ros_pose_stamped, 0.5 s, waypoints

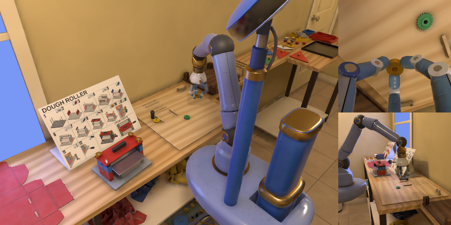R 471 -210 116, 1 -1 -100, 88 47 0, 20, tips 0 -18 146, 16 9 146, -16 9 146. Base. Camera -398 738 909, 62 -53 -58, -65 -76 -1
pose: {position: {x: 0.4712, y: -0.2101, z: 0.1157}, orientation: {x: 0.513, y: 0.858, z: -0.002, w: 0.008}}
gripper: {position: 0.0202}
thumb: {thumb_x: 0.0000, thumb_y: -0.0175, thumb_z: 0.1461}
index: {index_x: 0.0159, index_y: 0.0091, index_z: 0.1458}
middle: {middle_x: -0.0161, middle_y: 0.0089, middle_z: 0.1457}
base: {forward: 0.0000, left: 0.0000, turn_left: 0.000}

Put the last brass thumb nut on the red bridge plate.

pose: {position: {x: 0.4450, y: -0.0680, z: 0.1401}, orientation: {x: 0.123, y: 0.992, z: -0.003, w: 0.003}}
gripper: {position: 0.0055}
thumb: {thumb_x: 0.0000, thumb_y: -0.0109, thumb_z: 0.1432}
index: {index_x: 0.0061, index_y: 0.0040, index_z: 0.1409}
middle: {middle_x: -0.0078, middle_y: 0.0046, middle_z: 0.1414}
base: {forward: -0.0001, left: -0.0001, turn_left: 0.000}
